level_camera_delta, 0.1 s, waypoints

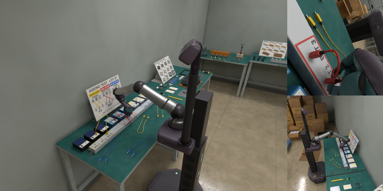R -147 975 1433, -8 92 -37, 96 -3 -29, 4, tips 14 33 124, 16 60 125, 7 44 69, -10 40 61, -21 40 55. Base. Camera 1040, 0 47 88, 100 0 0

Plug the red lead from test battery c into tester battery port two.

R501498502499500501511t501493501i499507500m499500504r500499503l500500503 B500500500
